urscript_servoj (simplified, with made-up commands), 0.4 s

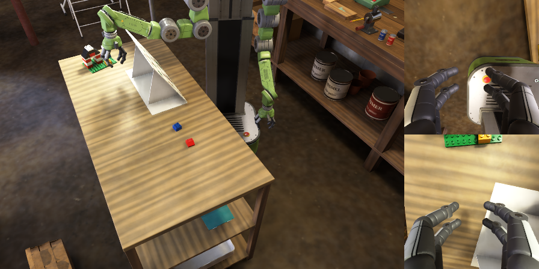R joints 74 -8 91 38 111 157 -89, 203 -632 923, 0 -9 -100, -61 79 -7, 45, tips 19 -30 146, 18 30 146, -18 29 146, -18 -29 146. L joints 3 -20 1 81 160 72 -113, 249 206 443, 0 0 -100, 0 -100 0, 49, tips 18 33 146, 18 -33 146, -18 -33 146, -18 33 146. Torso joints 613. Base. Camera 1634 -224 1865, -68 2 -73, 5 100 -2
right: servoj([1.2834, -0.1368, 1.5853, 0.6629, 1.9404, 2.7326, -1.5580])
right: rq_move(164)
right: set_thumb([0.019, -0.030, 0.146])
right: set_index([0.018, 0.030, 0.146])
right: set_middle([-0.018, 0.029, 0.146])
right: set_ring([-0.018, -0.029, 0.146])
left: servoj([0.0499, -0.3571, 0.0109, 1.4194, 2.7897, 1.2640, -1.9714])
left: rq_move(155)
left: set_thumb([0.018, 0.033, 0.146])
left: set_index([0.018, -0.033, 0.146])
left: set_middle([-0.018, -0.033, 0.146])
left: set_ring([-0.018, 0.033, 0.146])
set_torso([0.613])
set_base([0.000, 0.000, 0.0000])

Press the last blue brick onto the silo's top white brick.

right: servoj([1.0117, -0.0888, 1.5769, 0.6211, 1.8451, 2.8302, -1.3689])
right: rq_move(165)
right: set_index([0.018, 0.031, 0.146])
left: servoj([0.0511, -0.3568, 0.0108, 1.4190, 2.7907, 1.2636, -1.9729])
left: rq_move(154)
set_base([0.000, 0.000, 0.0001])
